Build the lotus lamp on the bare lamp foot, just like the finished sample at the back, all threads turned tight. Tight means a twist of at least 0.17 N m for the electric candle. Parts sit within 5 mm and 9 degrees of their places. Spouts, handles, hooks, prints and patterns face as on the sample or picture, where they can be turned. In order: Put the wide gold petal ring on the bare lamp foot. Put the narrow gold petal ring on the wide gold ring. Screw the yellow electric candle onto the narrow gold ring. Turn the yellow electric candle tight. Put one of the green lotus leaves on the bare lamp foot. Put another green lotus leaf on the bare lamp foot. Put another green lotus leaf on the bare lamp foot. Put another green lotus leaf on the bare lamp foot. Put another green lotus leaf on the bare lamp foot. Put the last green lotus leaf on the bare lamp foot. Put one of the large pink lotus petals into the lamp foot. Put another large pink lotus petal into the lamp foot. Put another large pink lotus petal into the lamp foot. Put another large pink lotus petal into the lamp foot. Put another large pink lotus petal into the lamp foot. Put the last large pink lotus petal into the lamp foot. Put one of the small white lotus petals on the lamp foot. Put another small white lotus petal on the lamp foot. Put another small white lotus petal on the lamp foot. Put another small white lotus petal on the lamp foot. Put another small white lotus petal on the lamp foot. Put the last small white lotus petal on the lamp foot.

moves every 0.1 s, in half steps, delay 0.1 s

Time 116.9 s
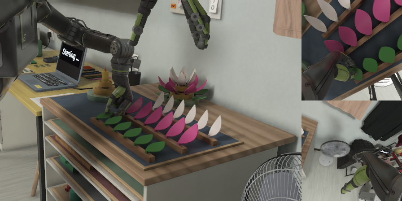C516 R512526426500600499600500508096t515488623i521606624m504606625r487607622l472604602e438519383 L472612573445574461439433458004t515463625i524445625m506442625r490460566l478461560e426553635

L498500501494500509500t500500499i500502500m500505500
L498500501494500509500t500498499i500502499m500503500
L498500501496500505500t501490497i499505498m500502498r500500499
L498498501498500504500t502483495i498507497m500503497r500500497l501500497
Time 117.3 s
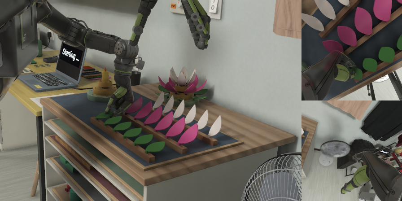C516 R512526426500600499600500508096t515488623i521606624m504606625r487607622l472604602e438519383 L472612573441569458443428461001t515463625i524448626m506447626r490460566l478461560e427553634

L498496501496500505500t502479493i498509497m500506496
L501492502496500505500t502481493r500500497
L501478504493502510500t502483493i497510496m499507496r500500497l501500498
L502462509488506514500l501500498
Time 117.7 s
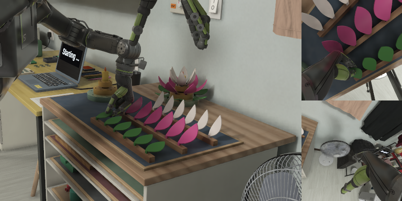C516 R511526426500600500600500508096t515488623i521606624m504606625r487607622l472604602e438519383 L471611573437565457446424463000t515460624i525448626m507446625r490460563l479461557e428554634

L500462510491514512500r500500497l500500498
L492472513498522507500r500500497l500500498
L488482517498532501500
L484492522499540498500i498508497r500499497l500499498
